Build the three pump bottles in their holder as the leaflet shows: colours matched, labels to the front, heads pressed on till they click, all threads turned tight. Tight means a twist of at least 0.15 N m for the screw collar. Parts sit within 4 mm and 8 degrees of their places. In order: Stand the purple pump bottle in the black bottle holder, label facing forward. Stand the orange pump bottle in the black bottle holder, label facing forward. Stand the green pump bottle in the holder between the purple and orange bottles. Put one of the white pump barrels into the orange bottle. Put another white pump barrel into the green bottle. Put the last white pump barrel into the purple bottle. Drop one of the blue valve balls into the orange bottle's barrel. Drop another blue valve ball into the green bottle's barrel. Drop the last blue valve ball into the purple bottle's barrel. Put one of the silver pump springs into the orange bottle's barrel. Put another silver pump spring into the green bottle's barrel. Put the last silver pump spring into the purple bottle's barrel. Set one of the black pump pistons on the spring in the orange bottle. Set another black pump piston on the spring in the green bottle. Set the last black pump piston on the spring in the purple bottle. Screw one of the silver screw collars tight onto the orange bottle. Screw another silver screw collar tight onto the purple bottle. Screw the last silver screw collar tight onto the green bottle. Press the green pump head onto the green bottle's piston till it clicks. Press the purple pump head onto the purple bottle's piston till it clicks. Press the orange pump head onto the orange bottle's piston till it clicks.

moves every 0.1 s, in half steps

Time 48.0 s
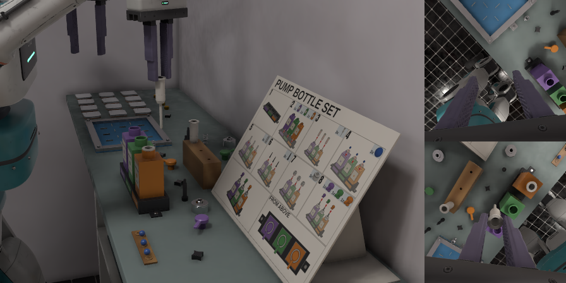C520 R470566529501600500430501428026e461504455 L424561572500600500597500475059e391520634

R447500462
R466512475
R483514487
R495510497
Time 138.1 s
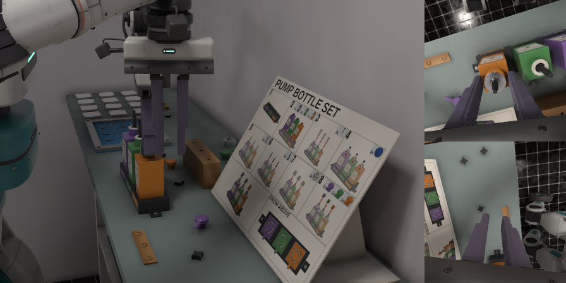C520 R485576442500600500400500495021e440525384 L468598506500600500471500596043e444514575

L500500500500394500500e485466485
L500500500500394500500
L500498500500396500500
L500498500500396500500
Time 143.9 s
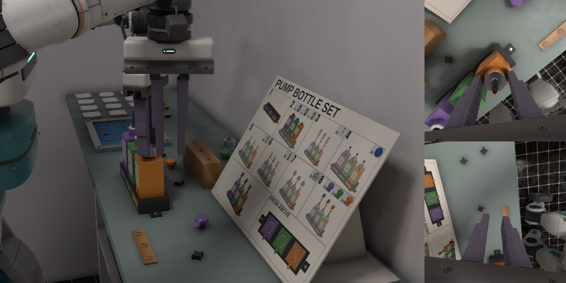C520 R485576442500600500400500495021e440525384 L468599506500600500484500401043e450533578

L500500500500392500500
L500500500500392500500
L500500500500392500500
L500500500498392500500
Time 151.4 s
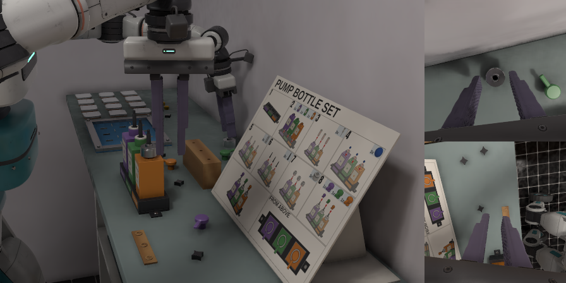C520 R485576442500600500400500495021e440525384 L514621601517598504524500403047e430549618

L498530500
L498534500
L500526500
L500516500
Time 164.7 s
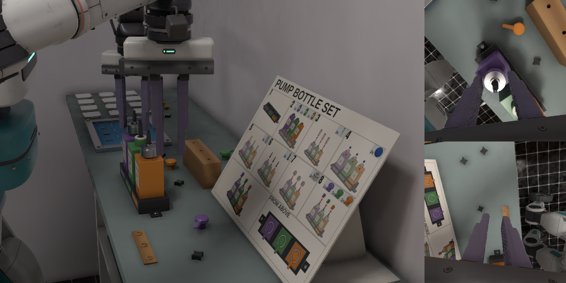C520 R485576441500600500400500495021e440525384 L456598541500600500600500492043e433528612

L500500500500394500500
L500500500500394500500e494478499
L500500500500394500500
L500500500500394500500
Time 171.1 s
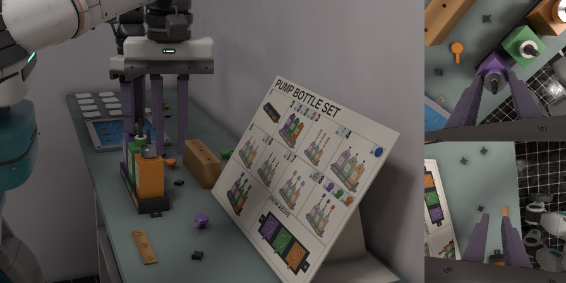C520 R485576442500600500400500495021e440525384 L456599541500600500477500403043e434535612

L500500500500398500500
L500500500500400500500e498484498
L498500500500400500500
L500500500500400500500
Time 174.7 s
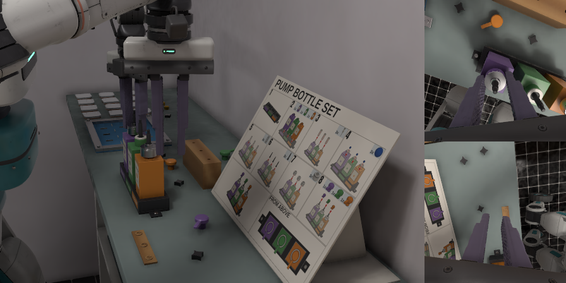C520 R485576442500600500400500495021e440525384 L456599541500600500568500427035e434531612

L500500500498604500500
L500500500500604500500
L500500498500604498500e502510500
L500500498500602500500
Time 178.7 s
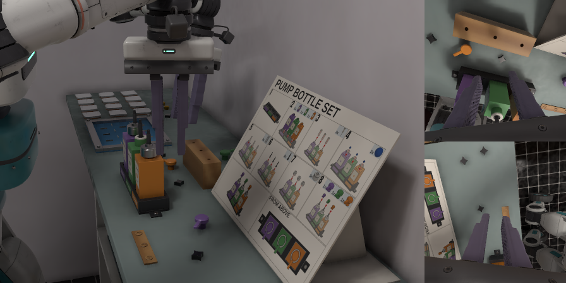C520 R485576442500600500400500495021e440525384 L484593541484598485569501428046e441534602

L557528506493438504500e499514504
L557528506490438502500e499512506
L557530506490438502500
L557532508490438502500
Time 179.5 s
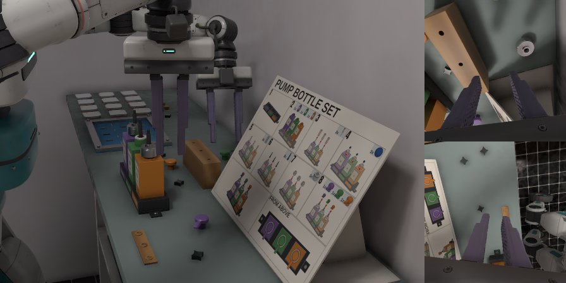C520 R485576442500600500400500495021e440525384 L511608545508593464598500521049e440543605

L562542513491438496500
L561544516491442496500
L548540514493456495500
L533532511497470495500
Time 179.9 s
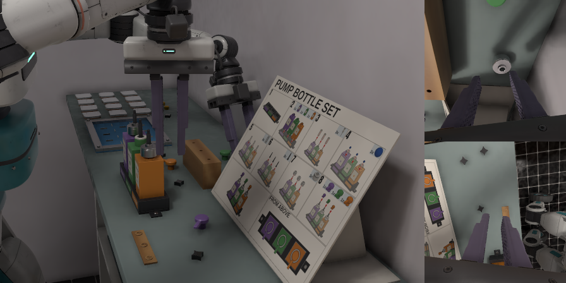C520 R485576442500600500400500495021e440525384 L524618548525590465581501559049e440547605

L518516506499484496500
hold
L502500500500500500500
L500500500
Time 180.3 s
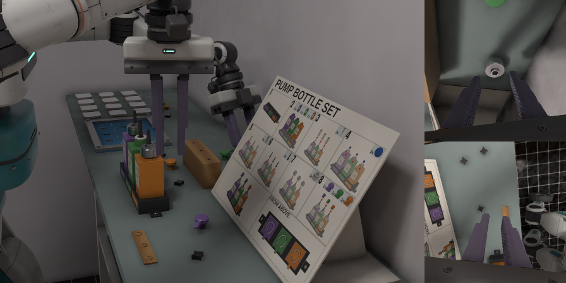C520 R485576442500600500400500495021e440525384 L526620549529590466576500565049e440548605

hold
hold
hold
L500516500
L502532502
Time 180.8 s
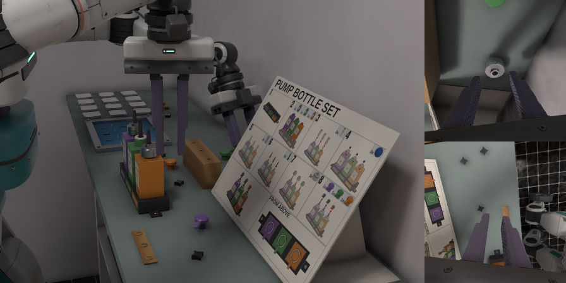C520 R485576442500600500400500495021e440525384 L526621549529590466576500565049e441549605

L500536502
L500530500
L500516500
L500506500
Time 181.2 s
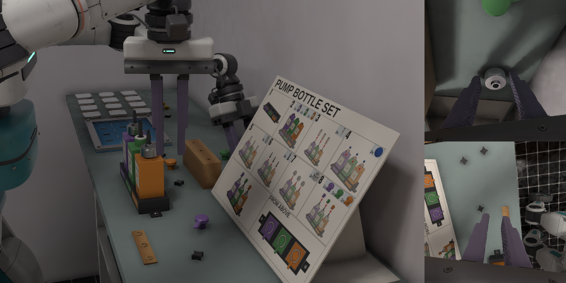C520 R485576442500600500400500495021e440525384 L527627549529590466576500565049e441552604

hold
L500500500500500500475
hold
hold
hold
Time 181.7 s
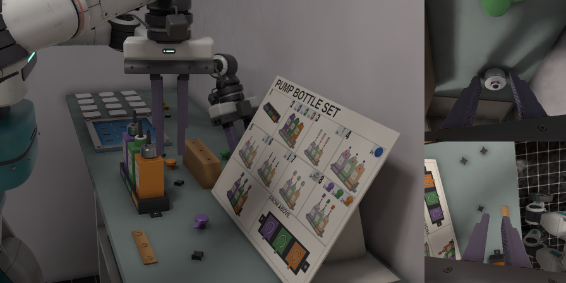C520 R485576442500600500400500495021e440525384 L527627549529590466576500565041e441552604

hold
hold
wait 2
L496470499500488500500e496470509
L491440496500474500500
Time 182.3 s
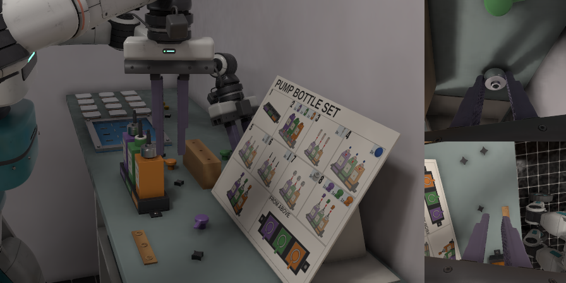C520 R485576442500600500400500495021e440525384 L526625549530589467574500567035e440550605

L476420491500460500500
L458420484500450502500
L444422479500444502500
L435430475500440502500
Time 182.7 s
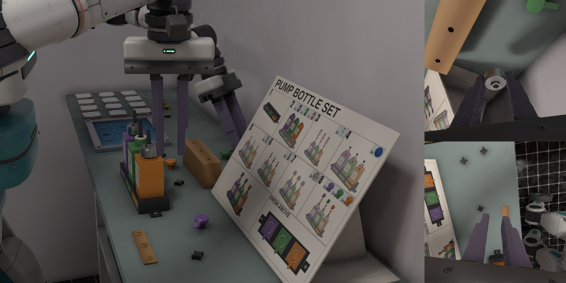C520 R485576442500600500400500495021e440525384 L518608546540589480546500589035e437534609

L431438472500436500500
L426444471498436502500e497430466
L422450470498436502500
L418454468500434502500
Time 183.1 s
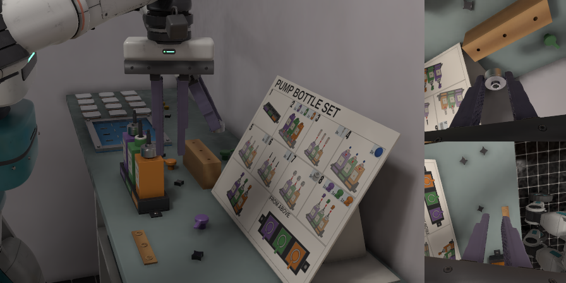C520 R485576442500600500400500495021e440525384 L504596540545589497506500600035e435518603

L415456467500434502500
L413460465498436502500
L411464464498438502500
L408468462500440502500e501454418
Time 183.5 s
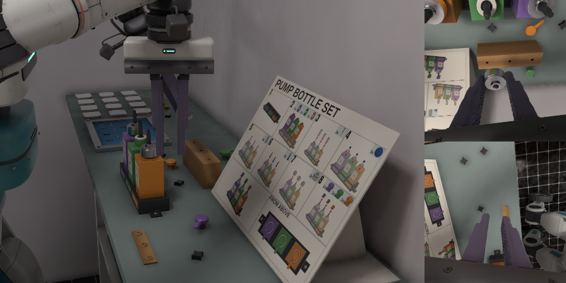C520 R485576442500600500400500495021e440525384 L483586532540589521453501588035e437507588

L408474462500444502500e495458421
L412482463498450502500
L430494470498464502500
L452504477498478502500
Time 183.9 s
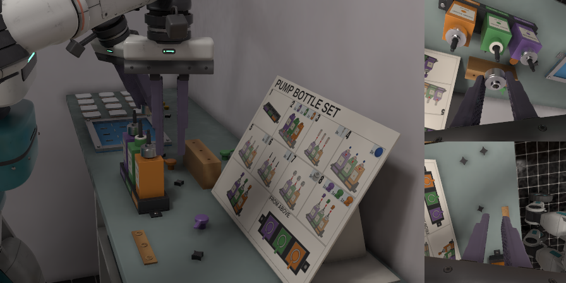C520 R485576441500600500400500495021e440525384 L467581525531589533427501568035e436500574

L475510487498488502500
L493510495
hold
hold
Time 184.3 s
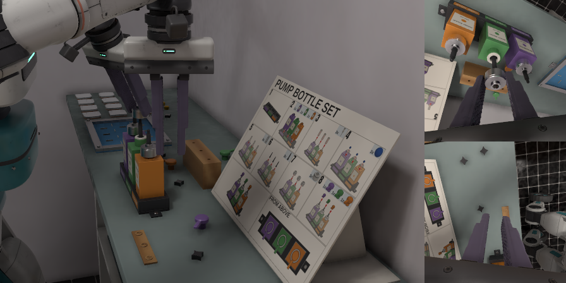C520 R485576442500600500400500495021e440525384 L462583523528589535422500562035e436500571

hold
L500508500
L498520500
L498532500
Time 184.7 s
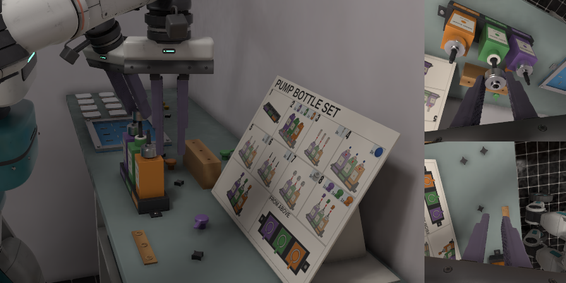C520 R485576442500600500400500495021e440525384 L462584523528590535422500562035e437501571

L500538500
L500538500
L500534500500506500500
L500526500500528500500
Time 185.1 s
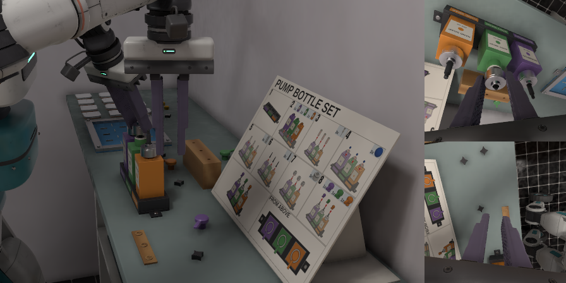C520 R485576442500600500400500495021e440525384 L462593523528590534423500564035e439504570

L502518500500552500500
L500510500500564500500
L500506500500560500500
L500504500500536500500
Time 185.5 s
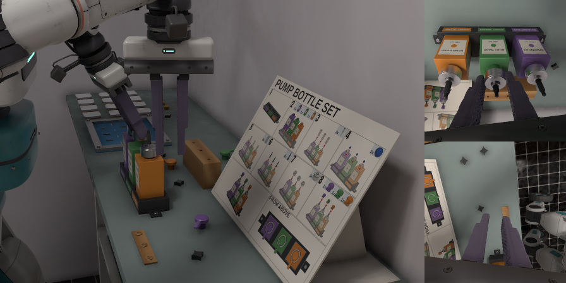C520 R485576442500600500400500495021e440525384 L462596523540589519457500590035e438505579

L500500500500512502500
hold
L500500500500500500500
hold
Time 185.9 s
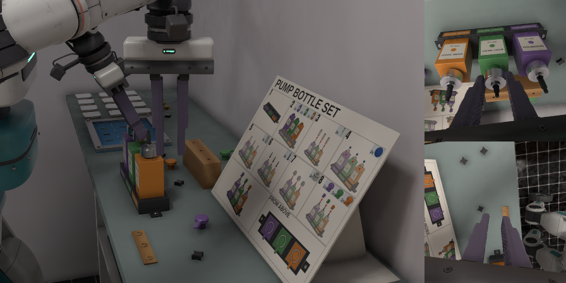C520 R485576441500600500400500495021e440525384 L462596523541590517462500592035e438505581

hold
L500504500
L500508500500500500510
L500506500500500500508
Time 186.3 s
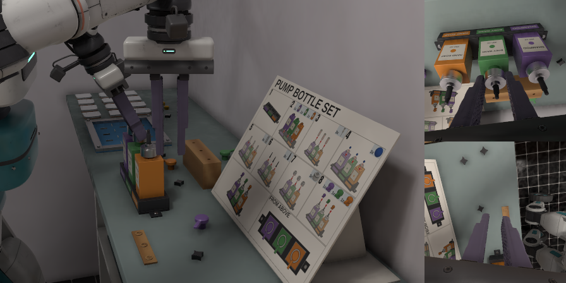C520 R485576442500600500400500495021e440525384 L462597523541590517462500592035e438506580

hold
hold
hold
hold
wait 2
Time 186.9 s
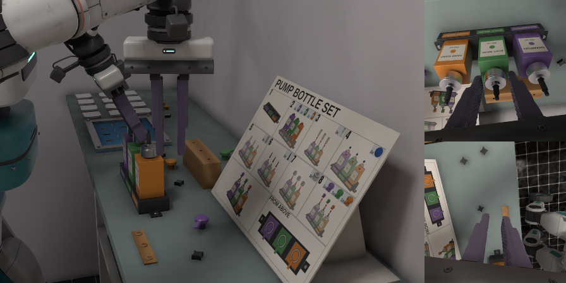C520 R485576442500600500400500495021e440525384 L462597523541590517462500592043e438506580

L500500502494482511500
L500500502489464523500
L500502500483456526500
L500502500481456525500
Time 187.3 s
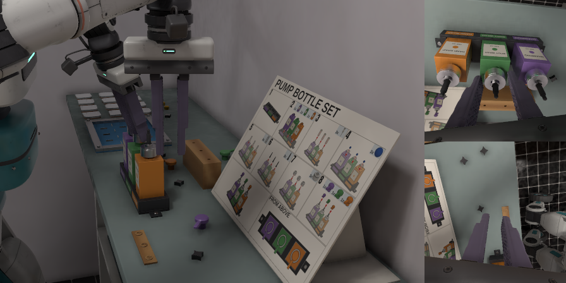C520 R485576442500600500400500495021e440525384 L462597524525595517442500582043e440509583

L498502500479456525500
L500502498478454523500
L500500498477458519500e495518536
L500500500481466514481
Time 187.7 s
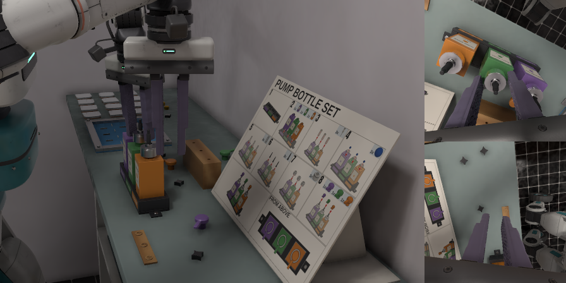C520 R485576442500600500400500495021e440525384 L462598523504600505418500558043e440515591

L500500500487480507500
L502500500
L500500500500500500500
hold
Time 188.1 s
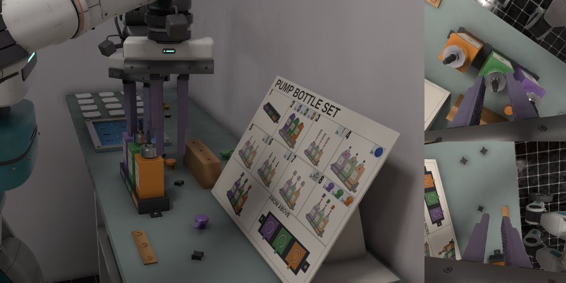C520 R485576442500600500400500495021e440525384 L462598523500600500414500550035e439516594

hold
hold
L500502500
L500504500
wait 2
L500504500500544500500
L500504500500590500500
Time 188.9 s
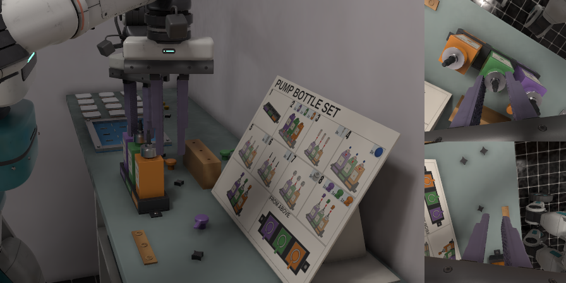C520 R485576442500600500400500495021e440525384 L462598523500600500421501561034e439517594

L500504500500606500500
L500504500502606500500
L500504500502606500500
L498504500500606500500
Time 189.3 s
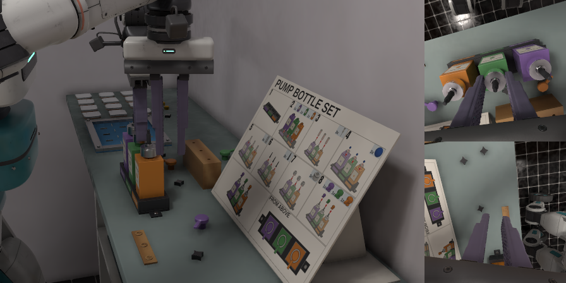C520 R485576442500600500400500495021e440525384 L462598523500600500488500599034e441522595

L498504500500608500500e505518503
L498504500500608502500
L500504500502608502500
L500504500500608500500
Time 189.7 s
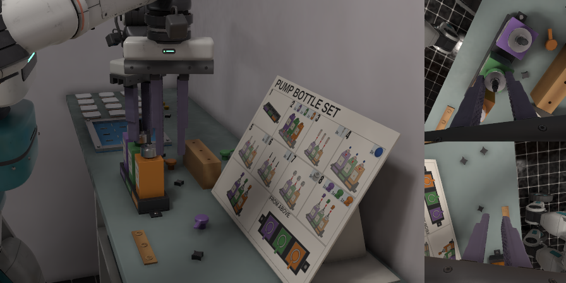C520 R485576441500600500400500495021e440525384 L462598523500600500564500577034e442526596

L500504502500606500500
L498504502500606500500
L498504500500608500500e504512499
L500504500502608500500
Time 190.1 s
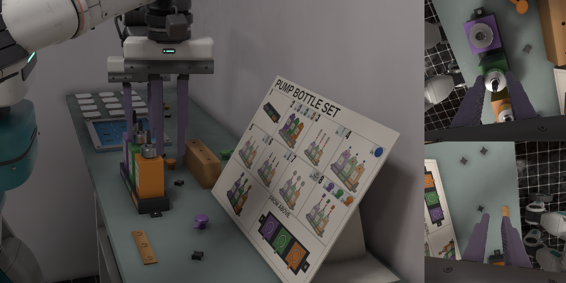C520 R485576441500600500400500495021e440525384 L462598523500600500598500518034e443530596

L500504500502606500500
L500504500500606500500
L500504502500606500500
L500504500500606500500
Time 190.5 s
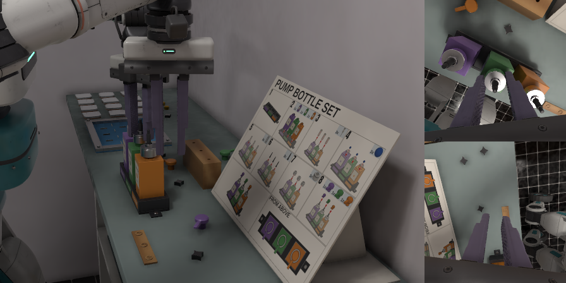C520 R485576442500600500400500495021e440525384 L462598523500600500575500434034e444534596

L500504500500608500500
L500504500500608500500
L500504500500606500500e500508502
L500504500500606500500
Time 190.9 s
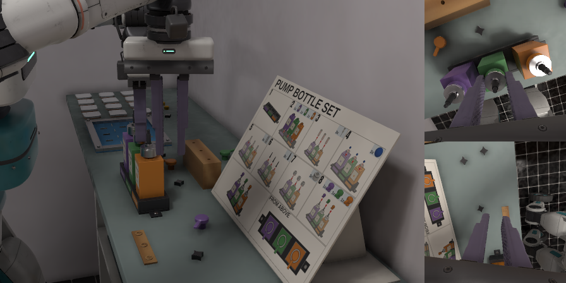C520 R485576442500600500400500495021e440525384 L462598523500600500514500401034e445536596

L500504500500606500500
L498504500500606500500
L498504500500606500500
L500504500500600502500
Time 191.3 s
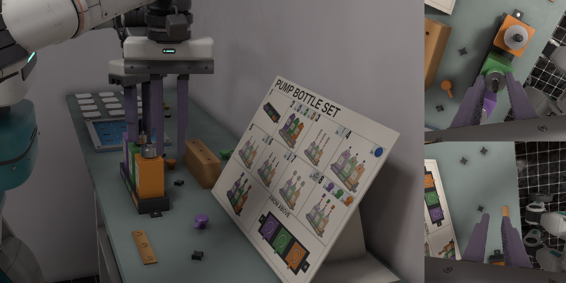C520 R485576442500600500400500495021e440525384 L462598523501600500431500428034e445539596

L500502500500562502500
L498502500500522500500
hold
hold
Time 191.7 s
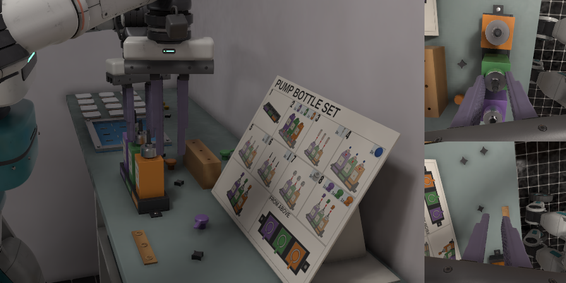C520 R485576442500600500400500495021e440525384 L462598523501600500414501449034e445540596

L500502500500500502510
L500502500500500502509
hold
hold
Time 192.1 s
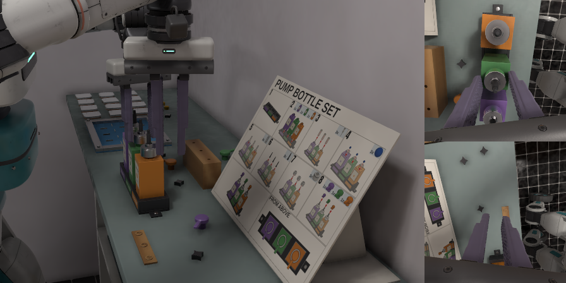C520 R485576442500600500400500495021e440525384 L462599523500600500414500449044e445540596

L500500500500494500500
L500500500500456500500
L500500500500416500500e498486500
L500500500500398500500
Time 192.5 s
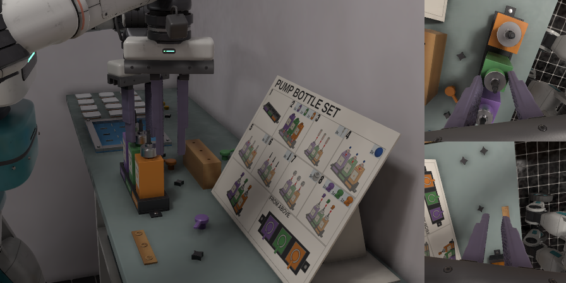C520 R485576442500600500400500495021e440525384 L462599523500600500428500431043e445539596

L500500500500394500500
L500500500500394500500
L500498500500394500500
L500498500500394500500
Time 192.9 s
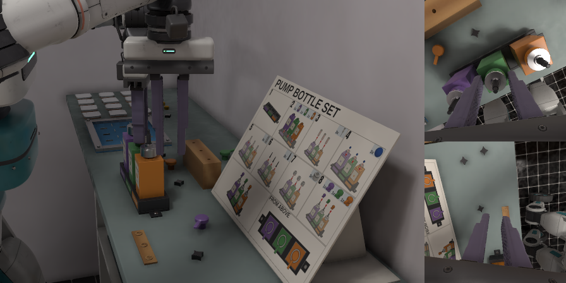C520 R485576442500600500400500495021e440525384 L462599523500600500499500400043e445536596

L500500500500396500500e498484498
L500500500500396500500
L500500500500394498500
L500500500500394500500
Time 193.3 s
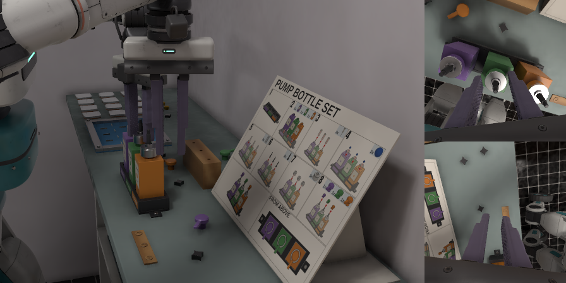C520 R485576442500600500400500495021e440525384 L462598523500600500571500430043e444533596

L500500500500394500500
L500500498500394500500e496482501
L500500500500396500500
L500500500500396500500
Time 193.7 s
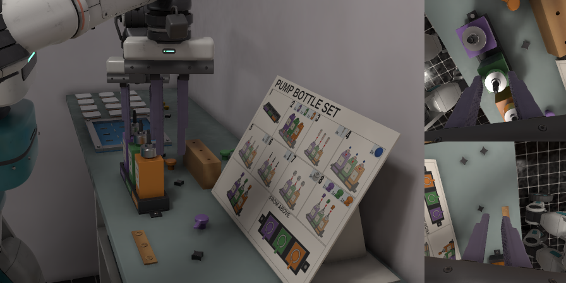C520 R485576442500600500400500495021e440525384 L462598523500600500599500513043e443530596

L500500500500394500500
L500500500500394498500
L500500500500394498500e494478499
L500500500500394500500
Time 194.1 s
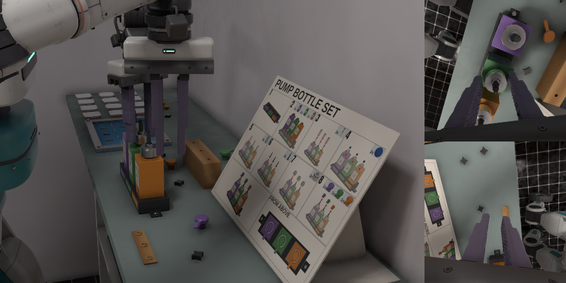C520 R485576442500600500400500495021e440525384 L462599523500600500559500580043e442526596

L500498500500396500500
L500500500500396500500
L500500500500394500500
L500500500500394500500
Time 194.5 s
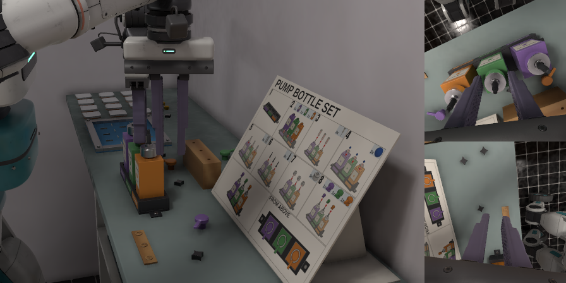C520 R485576442500600500400500495021e440525384 L462599523500600500483500599043e441523595

L500498500500394500500e491472496
L500500500500394500500
L500500500500396500500
L500500500500396500500
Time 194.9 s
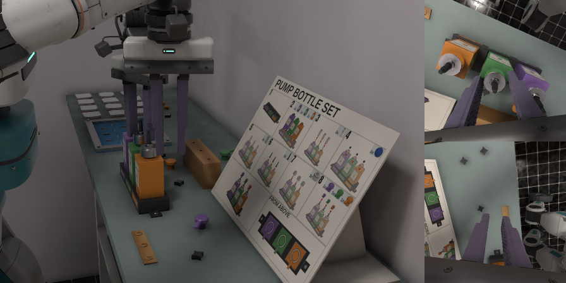C520 R485576442500600500400500495021e440525384 L462598523500600500423500564043e440517594

L500500500500402500500
L500500500500438500500
L500500500
hold
